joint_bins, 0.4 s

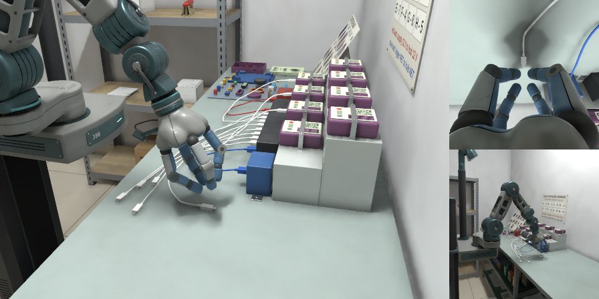R joints 79 -85 18 127 3 10 -39, 508 -137 870, 43 -1 -90, 66 69 30, 25, tips 0 -22 158, 23 0 158, 0 22 158, -22 0 157. Torso joints 571. Base. Camera 743 -795 1276, -26 86 -44, 96 28 -1

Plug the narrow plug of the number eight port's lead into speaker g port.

125 125 132 130 135 123 130 40 128 128 128 128 128 128 128 128 128 128 128 128 128 128 128 128
